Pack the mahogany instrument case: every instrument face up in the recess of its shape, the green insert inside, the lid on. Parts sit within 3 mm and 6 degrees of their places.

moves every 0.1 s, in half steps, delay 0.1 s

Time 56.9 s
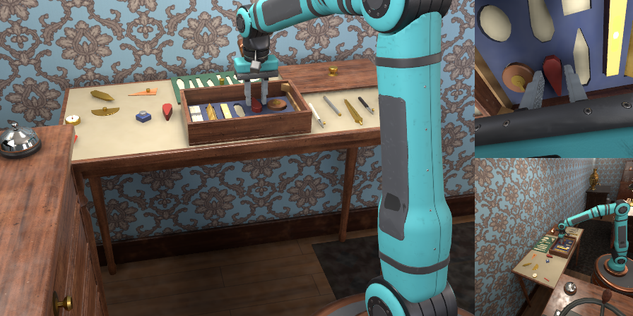C532 R508661583500600500402500481032

R416446490500528500500
R380464487500540500500
R356478484500548500500
R342488482498554501500
R336494482498556501500
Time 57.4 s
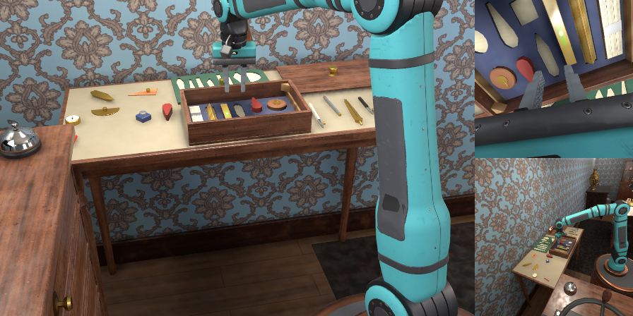C532 R490651582500600501400500502032

R335496480499556503500
R335498480501556502500
R335498480501556502500
R338500481500556500500
R349506483498550501500
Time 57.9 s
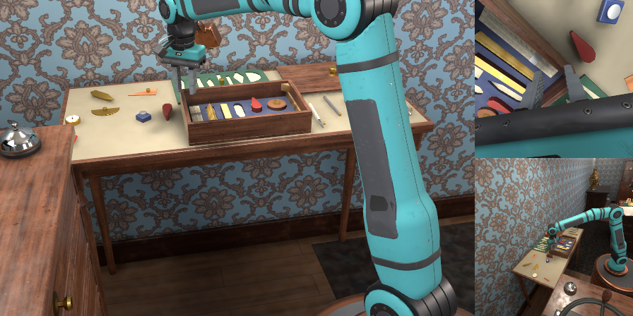C532 R453651579500600501410500544032

R368518485499544503500
R405532488499532503500
R437544491501522502500
R469540494
R488530497
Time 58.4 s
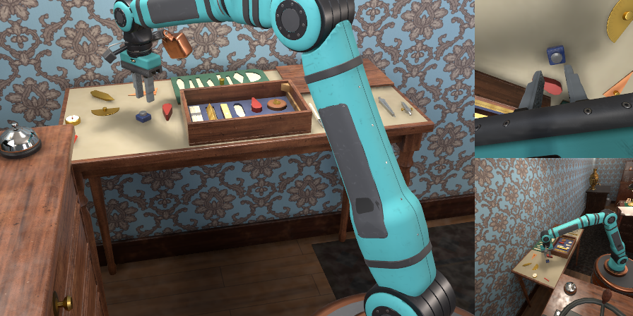C532 R431657577500600501425500566032

hold
R502506499
hold
hold
hold
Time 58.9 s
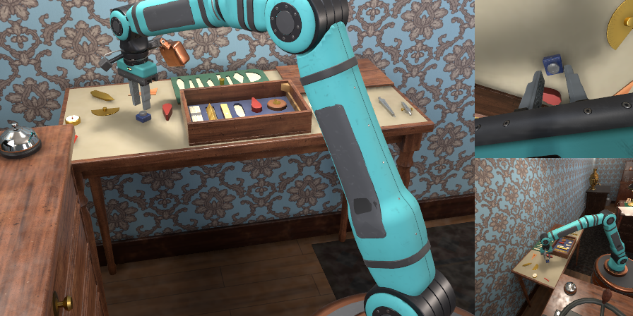C532 R430660576500600501425500566032

hold
hold
R503496501
R505496502
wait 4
R502502499500502500514
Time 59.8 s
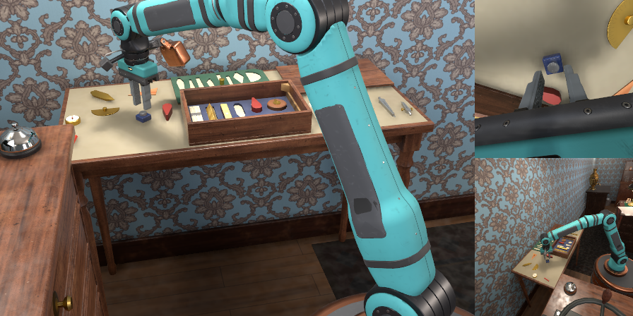C532 R430660577500600501425500566032

R502508499
R501520497
R501530497
R501534497
R502534499
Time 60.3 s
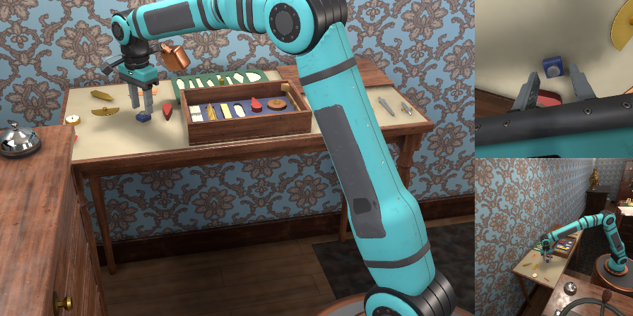C532 R430664576500600501426500567046

R504524498
R504514498
hold
hold
hold
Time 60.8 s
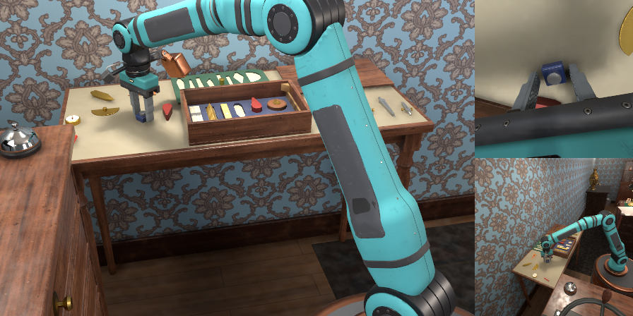C532 R430668576500600501426500567046

R503496501498502501482
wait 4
R502496499500500500496
hold
hold
R502494499
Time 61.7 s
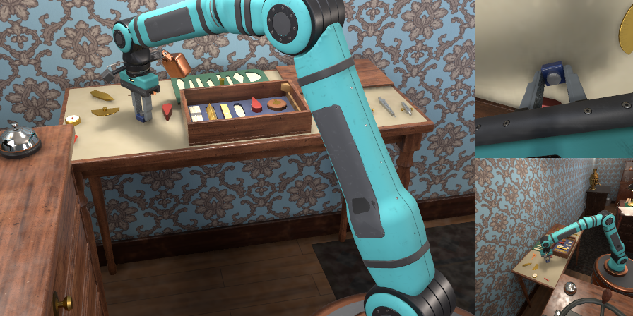C532 R430668576500600500426500568031

R502488499
R502472499
R504454498
R510434498
R520422495500504500500
R550420488500512500500
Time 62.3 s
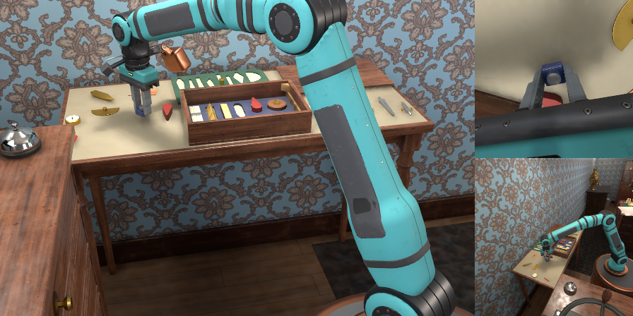C532 R431661576500600500426500568031

R582426482500522500500
R622444473500530500500
R648464468500538500500
R666482464500542500500
R672492463500544500500
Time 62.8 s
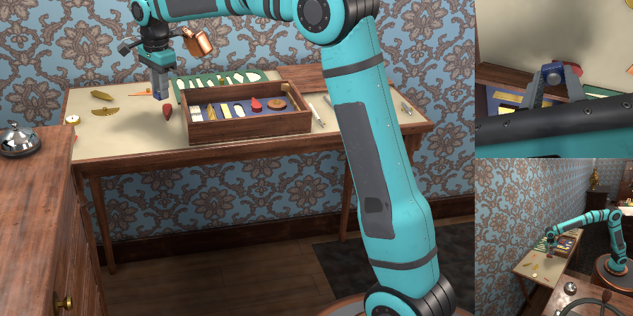C532 R447650573500600500437500578031

R676496462499544498500
R676500462499544498500
R670512462499544498500
R658530466499540498500
R630552472499532498500
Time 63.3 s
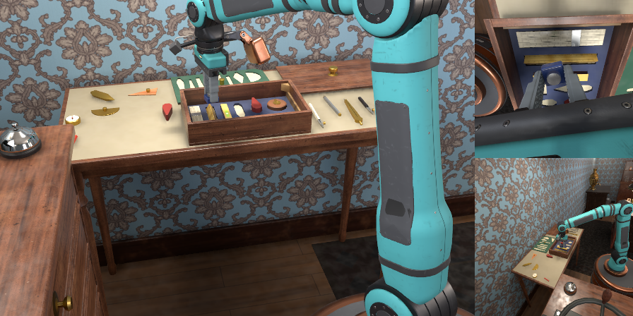C532 R485650564499600500467500595031

R596566479501524497500
R558560487501516497500
R530542493
R512520497
R504508498
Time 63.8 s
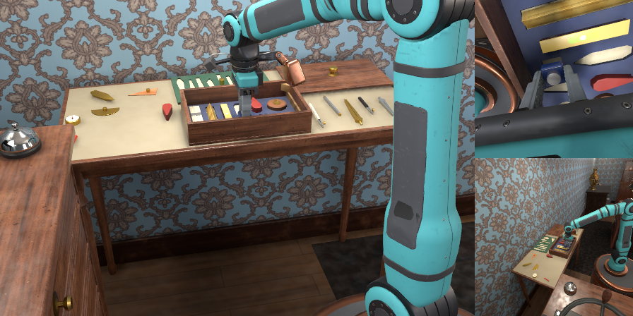C532 R500661560500600500481500598031

hold
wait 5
R499498498
hold
hold
hold
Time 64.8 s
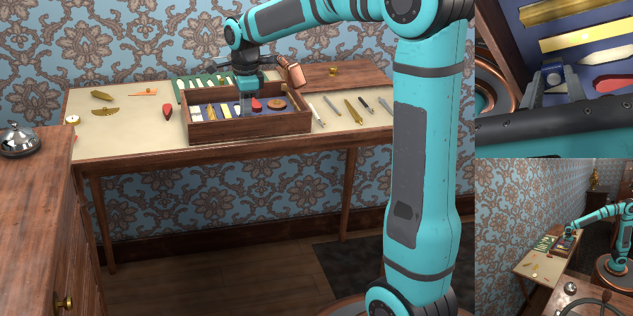C532 R500662560500600500481500598031

R502500499
R501504497
R501510497
R501516497
R502518499
R502516499
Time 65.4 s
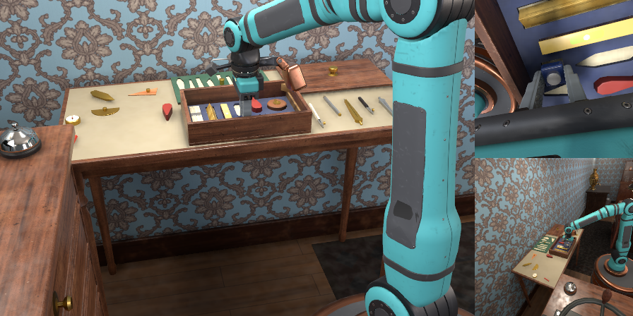C532 R500663560500600500481500598031

R502510499
R501506497
hold
hold
hold
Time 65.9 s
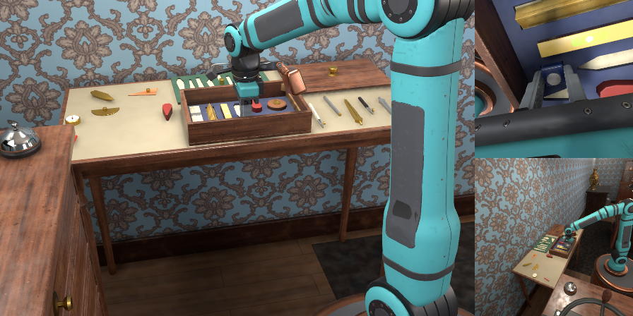C532 R500666560500600500481500598031

hold
R502498499500500500510
R502498499500500500505
hold
hold
hold
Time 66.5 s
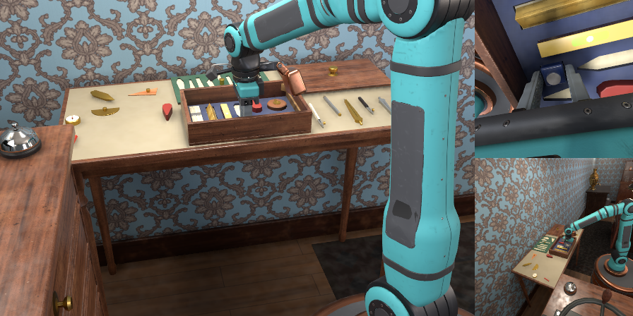C532 R500666560500600500481500598036

hold
R500494500
R500488500
R499476498
R497462499
R486446504500502500500
R471436513500506500500
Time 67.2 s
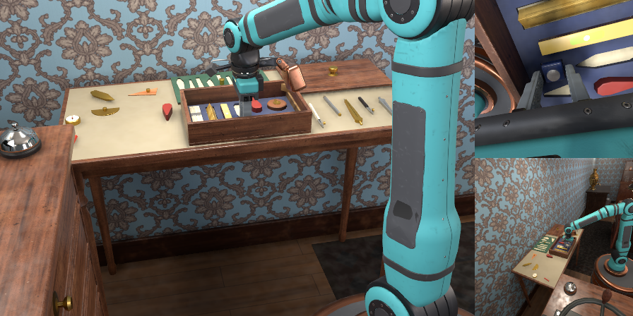C532 R500662560500600500481500598036

R438436528500512500500
R409446541500518500500
R380462555500522500500
R362478563500524500500
R352490567501526502500
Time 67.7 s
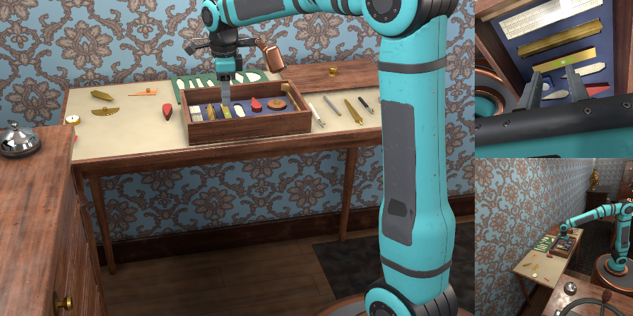C532 R482651569501600500493500600036

R350496566501528502500
R350498566501528502500
R348498567501528502500
R349498569499528503500
R349500569499528503500
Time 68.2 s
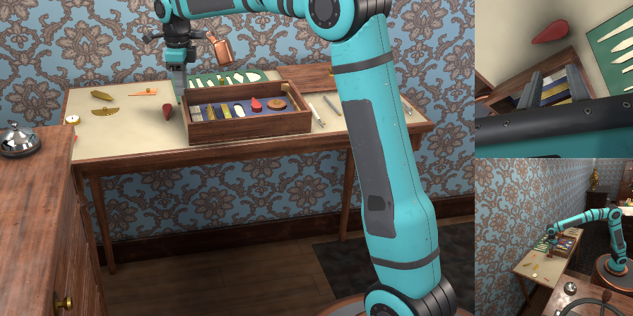C532 R454651582501600500511500599036

R351504568499528503500
R351508568501528502500
R349516569501528502500
R349524569501528502500
R352532570501528502500
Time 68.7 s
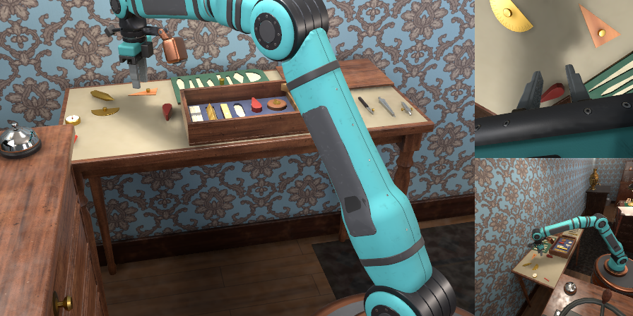C532 R424652597501600500531500595036

R356536565501526502500
R373534558501524502500
R394530548501520502500
R428518535501514502500
R456510520501508502500
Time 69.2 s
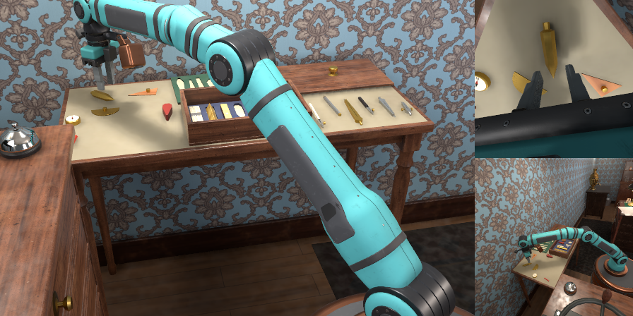C532 R397659609501600500547500589036

hold
hold
R501498502
hold
hold
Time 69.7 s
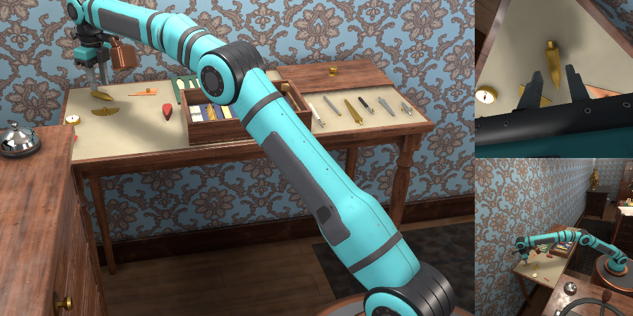C532 R393661611500600500549500587036

R502496499
R502498499
R502502499
R504512498
R504524498
R504532498
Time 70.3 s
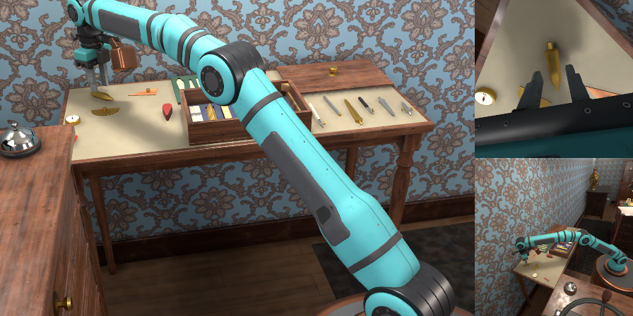C532 R393662611500600500548500587036

R504534498
R502528499
R502516499
hold
hold
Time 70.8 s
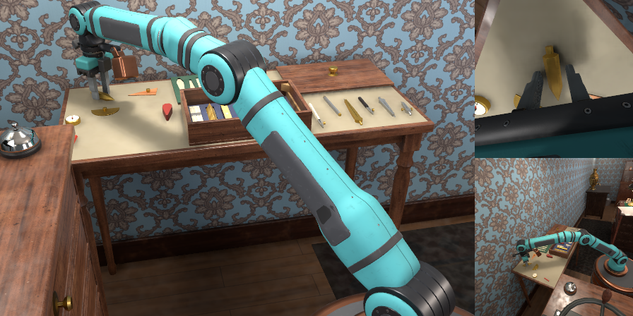C532 R393668611500600500548500587036

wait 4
R504496500
hold
hold
R504496498500500500482
hold
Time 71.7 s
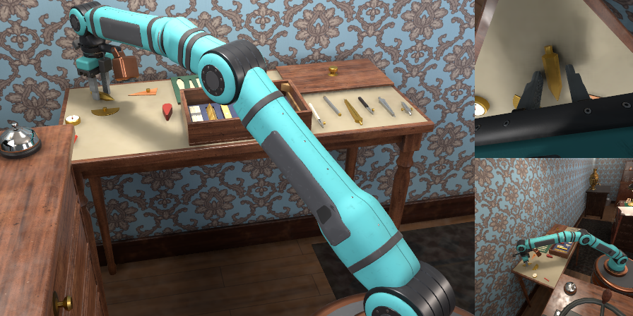C532 R393668611500600500548500587032

hold
hold
R502496499500500500496
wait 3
R502492499
R502484499
R504474498
R505460498500498500500
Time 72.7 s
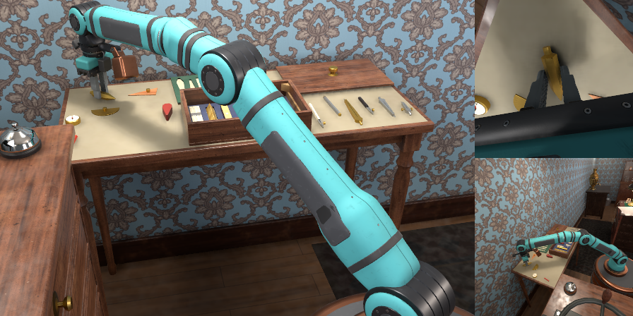C532 R393667611500600500548500587021

R510448498500492500500
R520438495501474502500
R533432491501454502500
R549432487500432500500
R561438483500416500500
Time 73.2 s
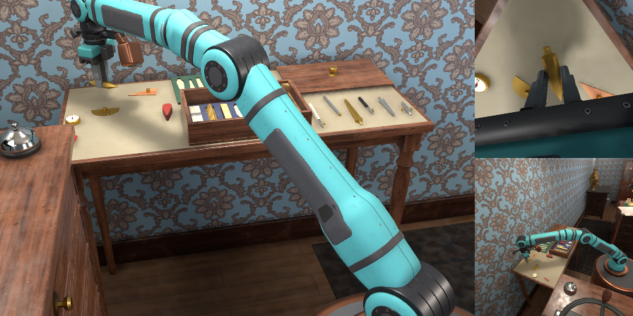C532 R397656610500600500529500596021

R566450481500404500500
R571462481500400500500
R572474480500398500500
R573484482502398499500
R571492481502396499500
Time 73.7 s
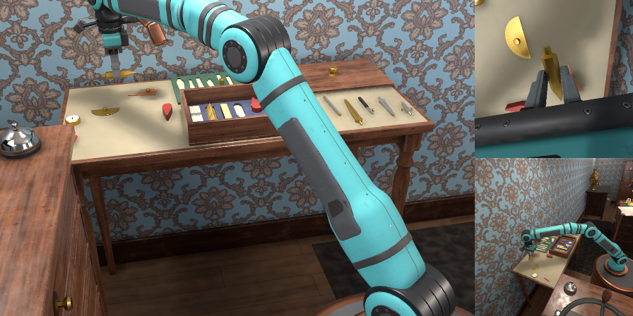C532 R409649607500600500467500594021

R572494480502396499500
R571496481500396500500
R572494480500396500500
R572494480500396500500
R572494480500396500500
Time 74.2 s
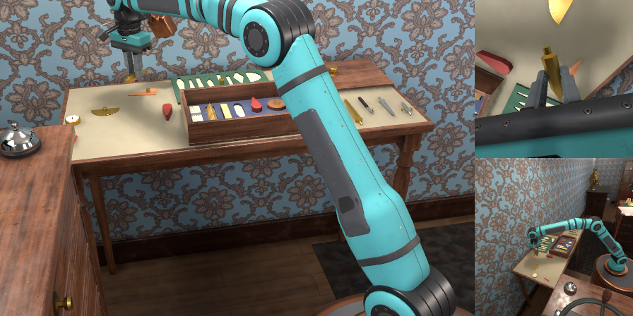C532 R423649603500600500412500548021

R572496480501396502500
R571496481501396502500
R572496480501396502500
R573494482500396500500
R572494480500396500500
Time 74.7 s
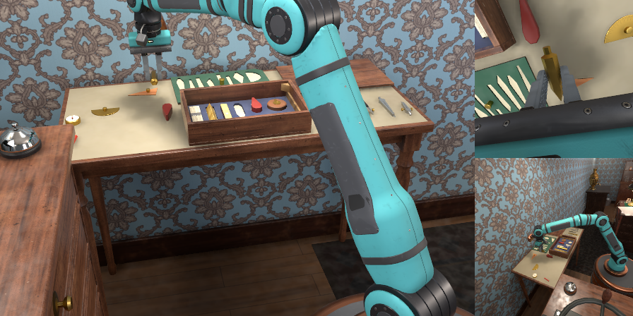C532 R437649599500600500403500476021

R571496481500396500500
R571496481500396500500
R573496482500398500500
R572496480500398500500
R572496480500396500500
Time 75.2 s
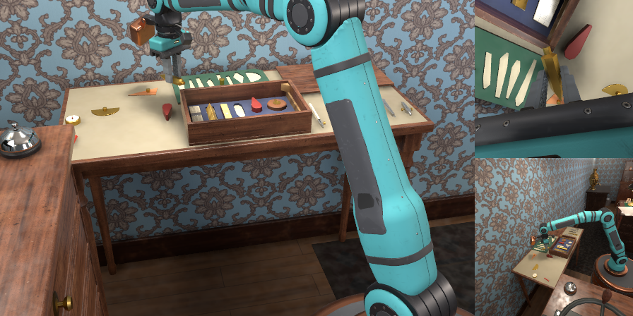C532 R452649595500600500444500417021

R571496481500396500500
R571496481500396500500
R571496481500396500500
R571496481500396500500
R572496480500396500500
